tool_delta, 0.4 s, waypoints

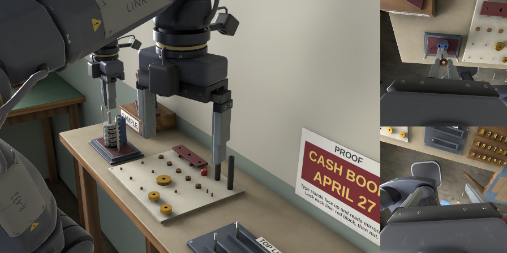R -10 267 555, 0 100 0, 78 0 -62, 110. L -210 431 1125, 0 100 0, 53 0 -85, 20. Camera 567, 0 41 91, 100 0 0

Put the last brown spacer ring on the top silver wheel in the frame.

R500500500500500500500 L499495508500499499481
